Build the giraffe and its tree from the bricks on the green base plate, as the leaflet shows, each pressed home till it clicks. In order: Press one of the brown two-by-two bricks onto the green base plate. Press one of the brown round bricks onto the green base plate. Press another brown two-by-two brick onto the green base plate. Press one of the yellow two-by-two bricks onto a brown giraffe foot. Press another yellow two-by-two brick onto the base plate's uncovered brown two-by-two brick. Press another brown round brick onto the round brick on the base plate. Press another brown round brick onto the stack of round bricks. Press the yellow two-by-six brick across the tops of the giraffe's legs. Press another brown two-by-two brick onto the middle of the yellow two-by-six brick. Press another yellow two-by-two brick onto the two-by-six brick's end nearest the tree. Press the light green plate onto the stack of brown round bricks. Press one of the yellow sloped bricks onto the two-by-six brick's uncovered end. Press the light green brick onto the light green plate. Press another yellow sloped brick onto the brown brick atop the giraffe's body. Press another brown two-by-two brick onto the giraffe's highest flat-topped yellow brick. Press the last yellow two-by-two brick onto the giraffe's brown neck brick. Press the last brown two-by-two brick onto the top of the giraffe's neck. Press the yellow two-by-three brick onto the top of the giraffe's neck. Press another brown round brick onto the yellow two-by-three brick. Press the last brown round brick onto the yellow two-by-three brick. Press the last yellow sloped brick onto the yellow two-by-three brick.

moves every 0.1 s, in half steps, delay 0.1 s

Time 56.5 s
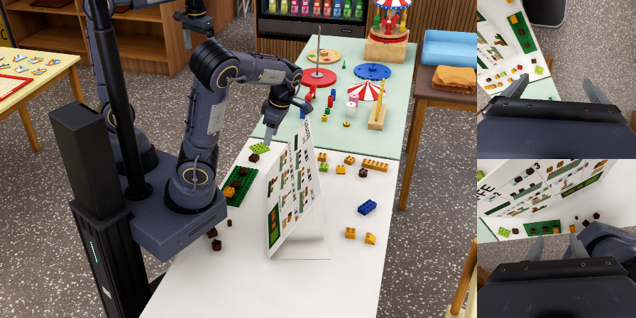C536 R521703558480598509459500409052e482614502 L460668649500600500428500569110e387614620

R588492452495538494500
R588498454495538494500
R585506456495536494500
R583514455495536494500
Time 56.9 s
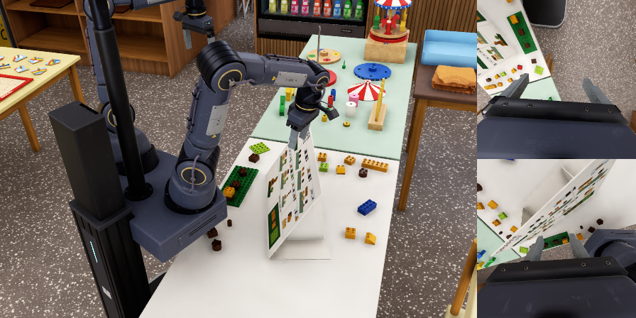C536 R541702548486598511435500424052e489616501 L460668649500600500428500569110e387614620

R583526455495538494500
R580538458495538496500
R573552460495538496500e559532485
R565564466495536496500
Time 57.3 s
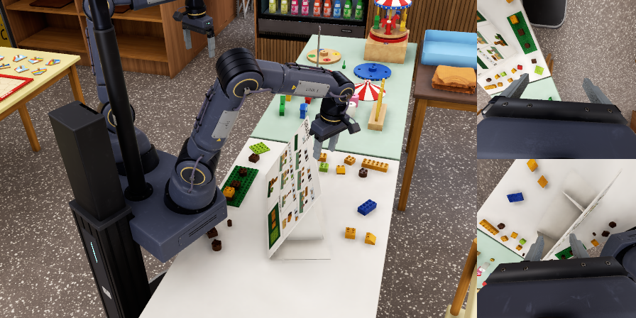C536 R559709538492599511416499445052e501621499 L460668649500600500428500569110e387614620

R555572471495536496500
R548578475495536496500
R538584480495536496500
R531588482493536496500
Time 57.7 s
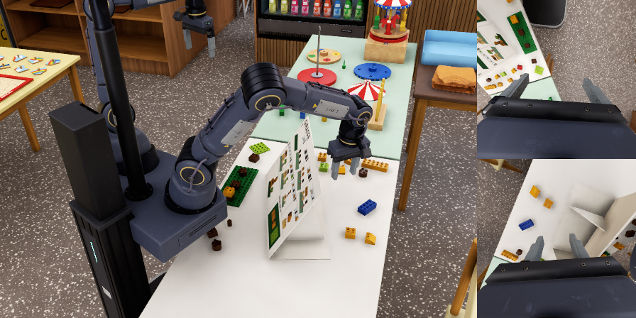C536 R571726532497600508404499471052e513630498 L460668649500600500428500569110e387614620

R523592486492536498500
R518594491494536498500
R513594492494536498500
R509594492494536498500
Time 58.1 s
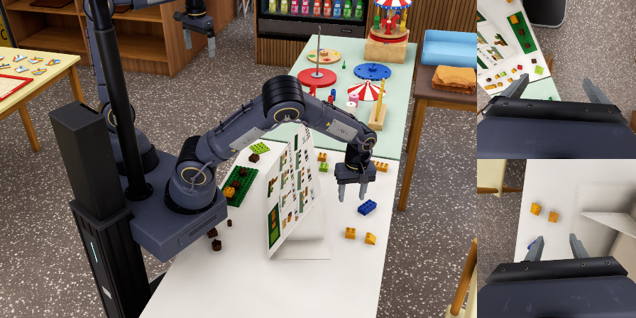C536 R577747529499600504400499499052e525640500 L460668649500600500428500569110e387614620

R503584497496534499500
R501576498496530499500
R501554498496520499500e528534511
R498534499497514501500
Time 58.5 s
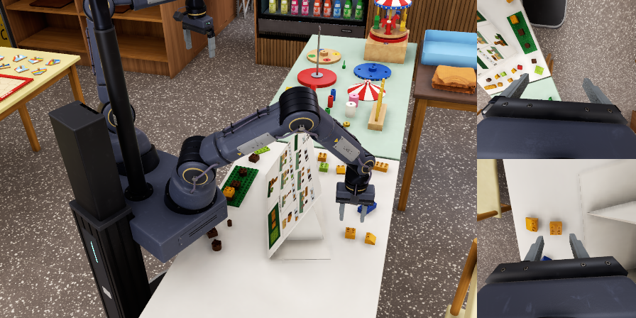C536 R578766528500600501403500522052e533649504 L460668648500600500428500569110e387614620

R498514499
hold
hold
hold
hold
